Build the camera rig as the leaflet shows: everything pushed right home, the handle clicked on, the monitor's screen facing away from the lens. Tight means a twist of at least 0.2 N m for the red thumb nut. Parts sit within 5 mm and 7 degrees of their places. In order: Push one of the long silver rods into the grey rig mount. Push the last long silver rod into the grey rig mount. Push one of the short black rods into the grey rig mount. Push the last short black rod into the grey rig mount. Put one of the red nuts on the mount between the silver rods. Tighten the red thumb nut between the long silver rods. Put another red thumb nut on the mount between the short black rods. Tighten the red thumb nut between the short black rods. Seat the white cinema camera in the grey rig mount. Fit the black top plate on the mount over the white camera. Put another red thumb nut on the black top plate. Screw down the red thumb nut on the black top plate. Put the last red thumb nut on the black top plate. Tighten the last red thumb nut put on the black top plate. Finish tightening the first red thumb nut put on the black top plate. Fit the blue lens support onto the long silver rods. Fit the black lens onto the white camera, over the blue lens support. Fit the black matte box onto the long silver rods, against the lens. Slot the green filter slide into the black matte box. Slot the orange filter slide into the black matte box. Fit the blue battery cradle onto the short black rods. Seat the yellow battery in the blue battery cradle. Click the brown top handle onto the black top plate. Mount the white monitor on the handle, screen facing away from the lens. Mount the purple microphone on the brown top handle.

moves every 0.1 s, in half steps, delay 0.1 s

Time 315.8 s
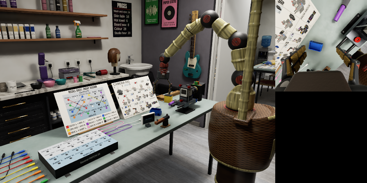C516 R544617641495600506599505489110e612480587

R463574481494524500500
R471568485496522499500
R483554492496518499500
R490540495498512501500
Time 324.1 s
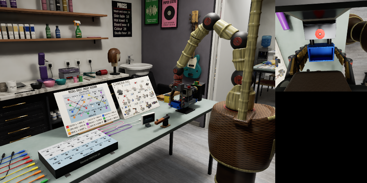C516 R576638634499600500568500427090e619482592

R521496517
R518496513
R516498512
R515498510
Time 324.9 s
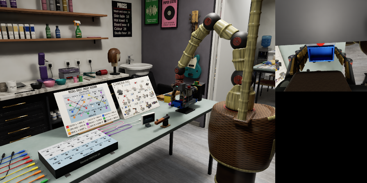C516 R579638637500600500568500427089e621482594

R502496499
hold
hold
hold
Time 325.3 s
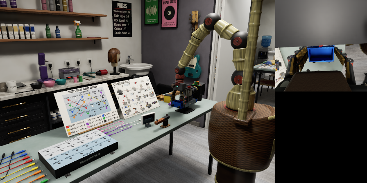C516 R580638637500600500569500427095e621482593

hold
hold
hold
hold
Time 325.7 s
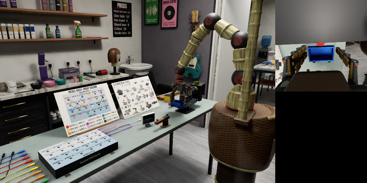C516 R580638637500600500569500428107e620482593

R502488499
R502478499
R502464499
R502450499500500500488
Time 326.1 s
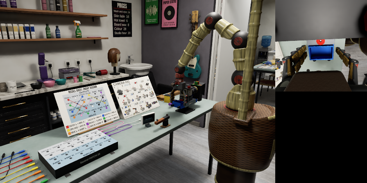C516 R579635637500600501569500428107e621481592

R501432502
R500420506498500501500
R501412512498498501500
R500406521498496499500
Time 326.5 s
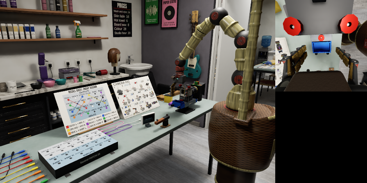C516 R579620638499600500569501428105e627475586

R499402527499494498500
R499402534500492500500
R496414545500492500500
R496432557499494498500
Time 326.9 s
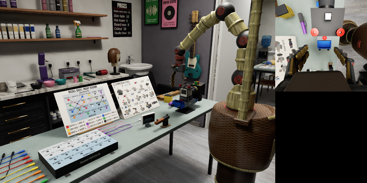C516 R578600645499600500573501431095e634468580

R495456576499494498500
R493476591500492500500
R491490600500492500500
R490496605500494500500
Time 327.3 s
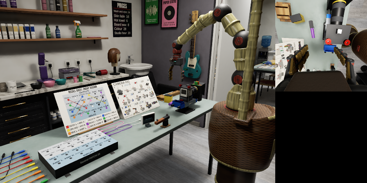C516 R577592662500600500576500435095e632470587

R491496607502494501500
R492498604502492501500
R492500602502492501500
R491506600502494499500
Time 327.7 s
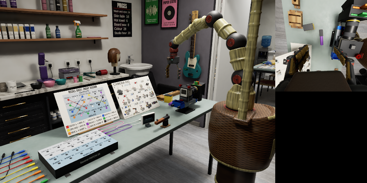C516 R574592689500600499580500440095e625480606

R492520590504494499500
R492540575504492501500
R493562556502492501500
R496580543502494501500
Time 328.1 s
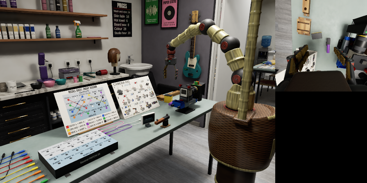C516 R572601706500600499583499445095e621492620

R497592532502494501500
R498594521502492499500
R498588513504494499500
R498580507504494501500
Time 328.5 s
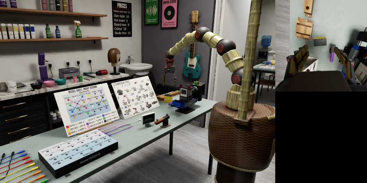C516 R572619712501600499586499448095e618502628

R498562501
R501546496502496501500
R501528496
R499516496
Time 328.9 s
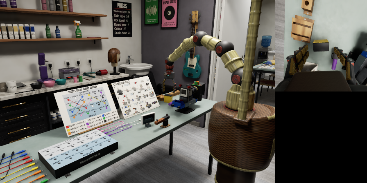C516 R572632713500600501587500451095e616509632

R499504496500500500500
hold
hold
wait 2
R499496496
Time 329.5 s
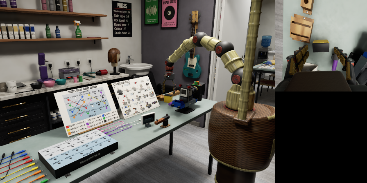C516 R572634713500600501587500451095e615510632

R498496494
hold
hold
hold
R499504498
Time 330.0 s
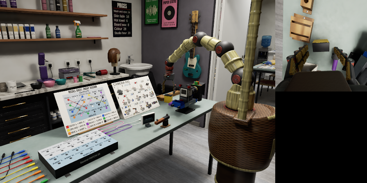C516 R571634713500600501587500451095e615510632

R500514500
R501528498
R501538498
R501540498
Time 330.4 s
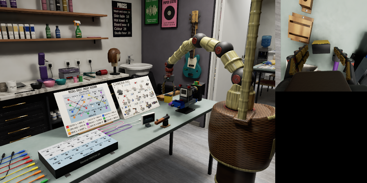C516 R571639713500600500587500451095e615512633

R501534498
R501522498
R501510496
hold
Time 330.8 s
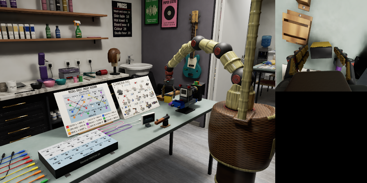C516 R571646713500600500587500451095e614517635

hold
R499496498
R499496498501500502464
hold
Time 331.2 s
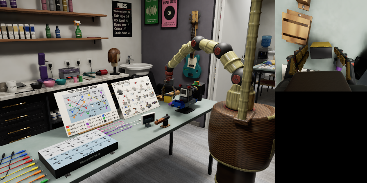C516 R571646713500600501587500451095e614517635

hold
hold
hold
hold
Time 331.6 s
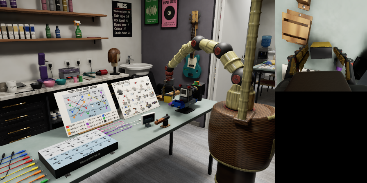C516 R571646713499600501587501451089e614517635

hold
hold
hold
hold
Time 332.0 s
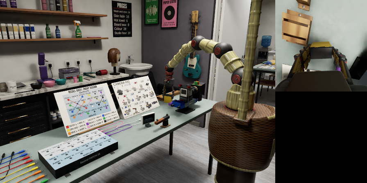C516 R571646713499600501587501451070e614517635

hold
hold
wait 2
R501490498
R501480498
